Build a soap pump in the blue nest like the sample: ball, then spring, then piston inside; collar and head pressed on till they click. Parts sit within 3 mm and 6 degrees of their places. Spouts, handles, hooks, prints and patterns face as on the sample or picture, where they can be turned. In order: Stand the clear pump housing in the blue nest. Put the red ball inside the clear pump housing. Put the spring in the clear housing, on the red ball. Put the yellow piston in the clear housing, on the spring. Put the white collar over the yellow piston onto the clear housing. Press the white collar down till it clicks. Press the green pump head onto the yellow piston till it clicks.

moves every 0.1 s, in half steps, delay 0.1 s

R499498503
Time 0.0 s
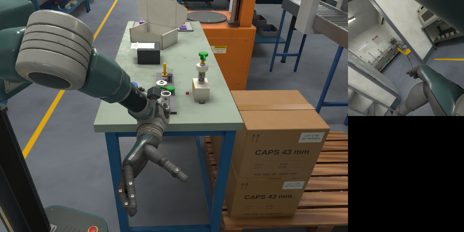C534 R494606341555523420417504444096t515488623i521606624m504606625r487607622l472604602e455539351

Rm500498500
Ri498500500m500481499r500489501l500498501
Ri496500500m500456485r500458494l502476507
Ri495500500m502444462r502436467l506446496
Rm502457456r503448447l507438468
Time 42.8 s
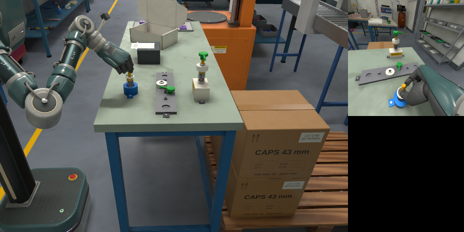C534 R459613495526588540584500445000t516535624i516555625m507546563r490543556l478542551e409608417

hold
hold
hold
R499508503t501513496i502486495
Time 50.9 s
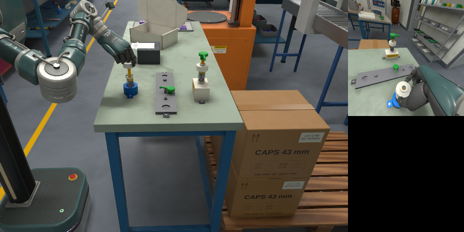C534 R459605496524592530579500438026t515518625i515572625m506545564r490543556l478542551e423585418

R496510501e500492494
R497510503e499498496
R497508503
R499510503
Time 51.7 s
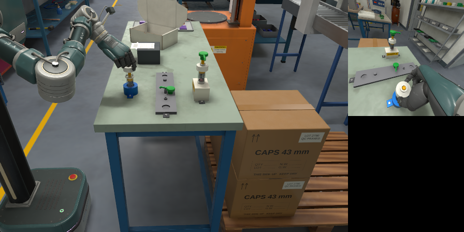C534 R459609495524592530579500438026t515518625i515572625m506545564r490543556l478542551e423584416

R496522501t501514497i501488497r500500501
R498526501t502518496i502484496
R499522503
R499520503i502483496m500500499r500501499
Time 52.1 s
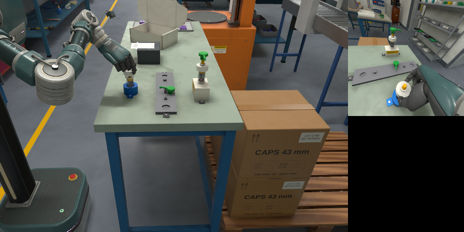C534 R459613495524592530579500438025t515519624i515572625m506545564r490543557l478542551e422585416

R498516501t501517497
R498512501
R498510501
R496510501
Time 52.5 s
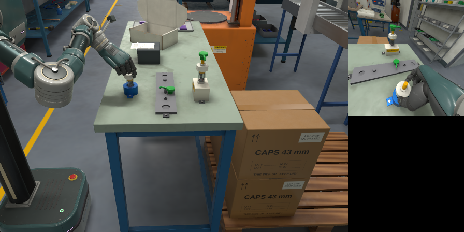C534 R459617495524592530579500438025t515519624i515572625m506545563r490543556l478542551e421587416

R496512501t501519496i503481495
R496516501t501523495i503478494
R498518501t501527493i504474492
R496522501t500530492i504472491
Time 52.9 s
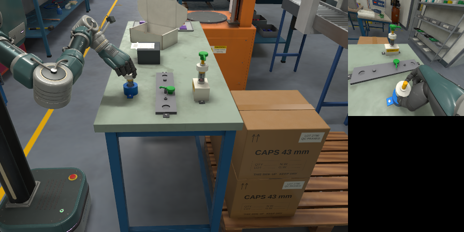C534 R459617495525592531579500438025t517519624i515571625m506545563r490543556l478542551e420588415

R496524501t500533490i504469489
Rt501536488i504466487
hold
hold
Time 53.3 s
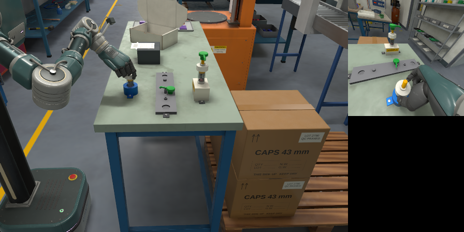C534 R458618495525592531578500438023t517520624i517571625m506545563r490543556l478542551e420589415

R499510504t501530491i499470489
R500504506t501513498i497485496
R502500506t502499500i498500500e504492501
R499496504t502499500i501501500
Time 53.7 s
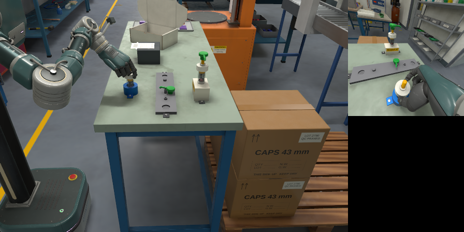C534 R458618495524592530578500438024t516519624i519571625m506545563r490543556l478542551e420589415

Rt501499500i500502500
Rt501499500i500502500
Rt501496500i501504500m500500501r500500501
Rt500492500i499510500m500499505r500500503l500500503
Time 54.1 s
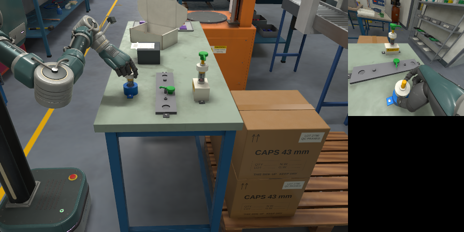C534 R459618495524592530579500438028t517516624i519574625m506545563r490543556l478542551e421587415

Rt499493500i497509500m500499506r500499504l501498505
R496496501t498496500i496505500m500500506r500497507l500499503
R496488501t498500500i497501500m500500506r500498504l501498505
R498476501m500499505
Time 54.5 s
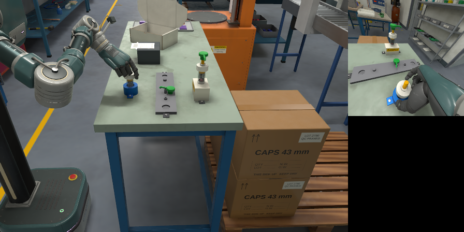C534 R458617495524592530579500438039t516509624i516583625m506544569r490541562l478540555e421587415

R499470503m500499504r500500502
R499472503l500500502
R497482503r500500502
Rr500500502l500500501
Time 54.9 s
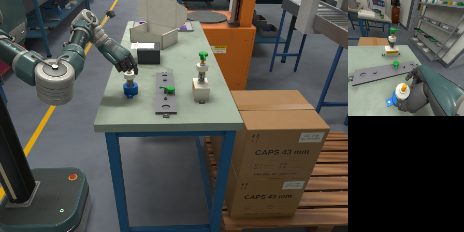C534 R459612495524592530579500438038t515510624i515583625m506543574r490541564l479539559e422585416

hold
R498500501
Rt500503500i500497500
Rt500508500i500492500
Rt500512500i500488500
Rt500511500i500488500
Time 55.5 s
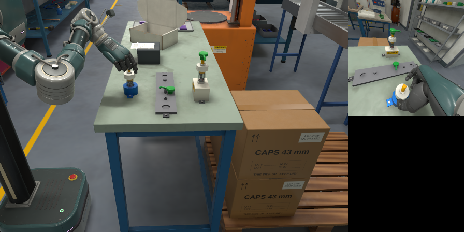C534 R458612495524592530579500438034t515513624i515580625m506543574r490541566l479539560e422585416

Rt500510500i500490500
Rt500507500i500495500
Rt500502500i500497500
Rt500499500
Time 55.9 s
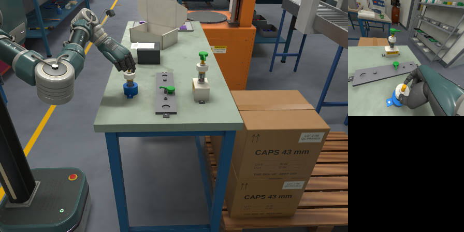C534 R458612495524592530579500438015t515525624i515567626m506543574r490541566l479539560e422585416

Rt500505499i500493499m500500499r500500499l500500499
Rt500502500i499499500m499500500r500499500l501500500
R499500503t500505499i500496499
R499502503t500499500i500503500m500500501l500500501
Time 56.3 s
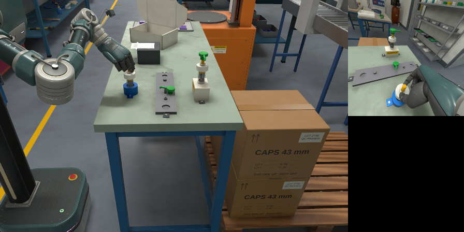C534 R458612495524592530579500438010t515529624i515564625m506543574r490540565l479539559e422585416

R499504503i500502500
R499506503
R499510503
R498512501
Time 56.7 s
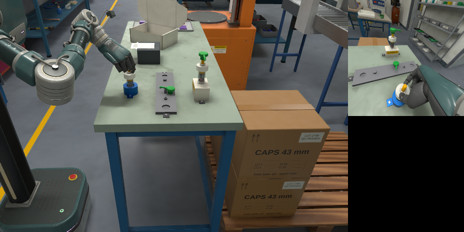C534 R459613495524592530579500438011t515528624i515565625m506543574r490540566l479539560e422586416

R498512501
R498516501t500502500i500498500l500500499
R499520503t500507499i501494499m500500497r500501498l500500498
R499524503t500511497i501490497r500500497l501500497
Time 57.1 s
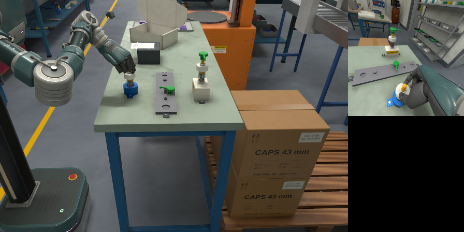C534 R459613495525592531579500438011t516528624i516565625m506543574r490540566l479539560e421586416

R499528503i501490497m500500497
R498528501t498506499i500495499m500500497r500500497l501501497
R496526501t497502500i499499500m500500497r500500497
Rm500500497l500500498
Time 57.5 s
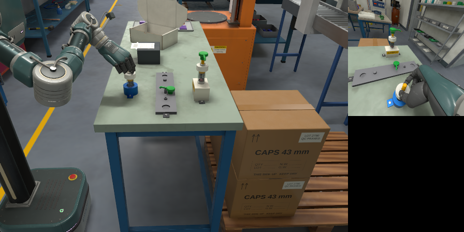C534 R459614495525592531579499438004t519532623i517560623m506544570r490540562l479540556e421587416

Rm500500497r499501498l500500498
hold
R497530503l500501499
R497534503r500501499e497506497
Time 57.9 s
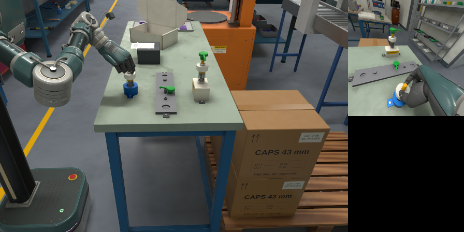C534 R459614495525592531579499438004t519532623i516560623m507544567r490541560l479540554e421587416

R496538501
R498538501m500501499
hold
R499540503
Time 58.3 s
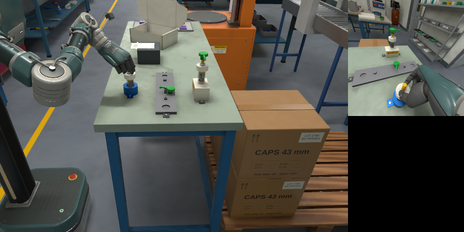C534 R459614495526591531579499438005t519532623i516560623m507544566r490541559l479541554e421586415

hold
hold
R497530503m500499501
R497520503
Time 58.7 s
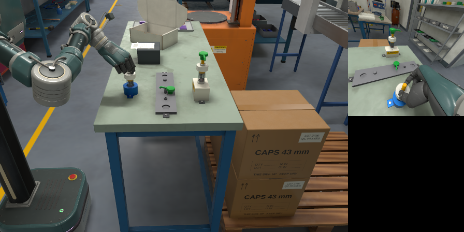C534 R459614495526591532578499438005t520532623i516560623m507545566r490541559l479541554e421586415

R497512503
R497504503
R497494503
R496488501
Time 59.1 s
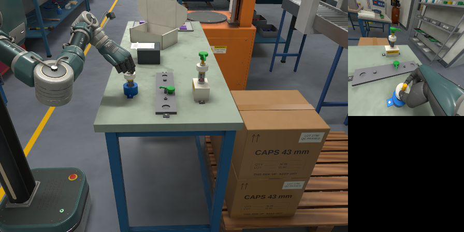C534 R459614495524592530579500438005t518532623i516561624m507544567r490541559l479541554e421586416

R496488501t499504500i500497500m500501499
Rt499500501i500501501
Rt499494502i499506502m500498505r500497504l501497504
Rt499494501
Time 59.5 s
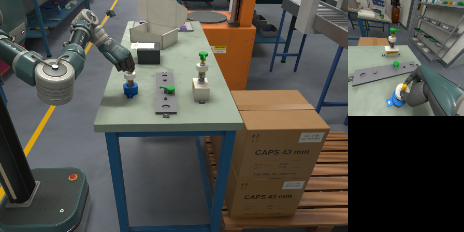C534 R459612495524592530579500438004t516533624i516560624m507544566r490541559l479541554e422586416

hold
Rm500500502r500500502l500500502
Rm500501502
R498490501t500495500i500505500
R499478503t500489500i500511500r500501501l500501501
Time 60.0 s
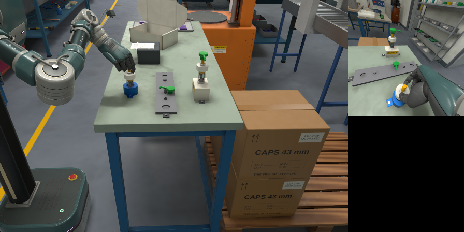C534 R459612495524592530579500438011t515528624i515566626m507542572r490539564l479538558e422585416

R507456502498504501500t500488500i500512500m499501501r500501501e516464503
R520436501499510503500m499501501r500501501l500501501e527430509
R544448499498520505500r500501501e530416517
R569484496495528508500e527420522
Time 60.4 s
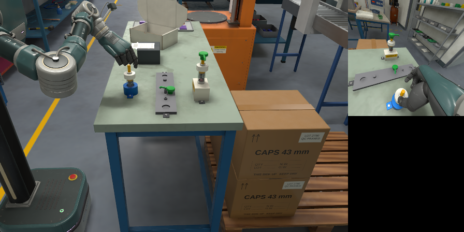C534 R461604495524593529577500436028t515517624i515577626m506543574r490540565l479539559e425578417

R579514495493534509500e524434532
R575526494493534509500e521450541
R568532495495534508500e519472546
R564536494495536508500e517496553
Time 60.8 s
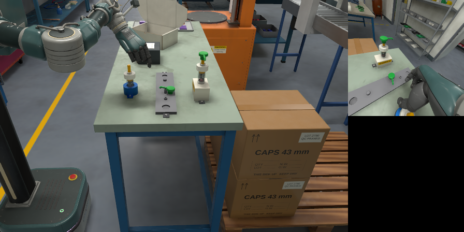C534 R476604493523595519560501420030t515516624i515578626m506544574r490540566l478539560e430564424

R564542494495536510500e515514558
R566544495495534508500e515514565
R560550495495530508500
R552546496494526506500
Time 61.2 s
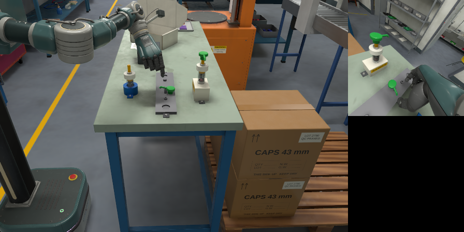C534 R490613491521597510538502408030t515516624i515578626m506544574r490540566l478539560e433564436

R535538498497518503500
R521528499498510501500
R508516499
R501508502
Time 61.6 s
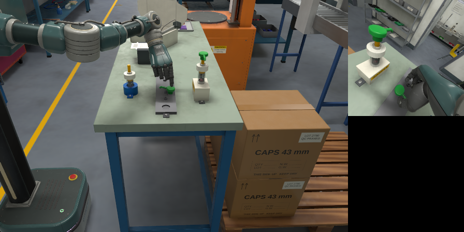C534 R498621490518598505525500403030t515516624i515578626m506544574r490540566l478539560e435568445

R499504503
R499502503500502500500
R498500501
hold
